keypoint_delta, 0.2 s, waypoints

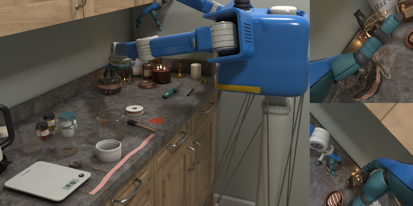R -36 327 2029, 0 100 0, -95 0 31, 96, tips 15 -12 123, 21 106 124, 4 106 125. L -226 593 1945, 1 100 -1, 59 -1 -81, 48, tips 123 -14 25, 16 -52 126, 4 -102 126. Camera 652, -1 34 94, 100 2 0

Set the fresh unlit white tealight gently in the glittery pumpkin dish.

R500500499499500501499500501 L499521501503500497498500504t500500500i500498500m500502500
